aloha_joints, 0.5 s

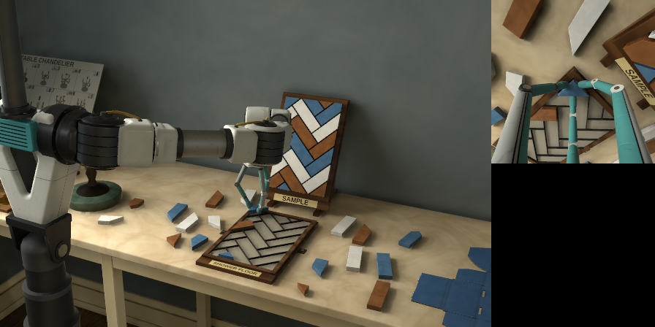R joints 80 47 -89 69 -95 82 -85, 622 -297 37, 0 0 -100, 31 -95 0, 25, tips 0 -17 199, 16 10 199, -18 10 199. Torso joints 390. Base. Camera -964 -1072 916, 82 42 -38, 46 -89 0
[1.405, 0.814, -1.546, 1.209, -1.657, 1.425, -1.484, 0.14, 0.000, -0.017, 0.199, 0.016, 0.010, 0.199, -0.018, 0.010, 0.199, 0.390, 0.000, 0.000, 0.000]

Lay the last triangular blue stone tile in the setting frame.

[1.390, 0.806, -1.548, 1.195, -1.662, 1.408, -1.489, 0.05, 0.000, -0.012, 0.197, 0.005, 0.006, 0.196, -0.004, 0.004, 0.195, 0.390, 0.000, 0.000, 0.000]
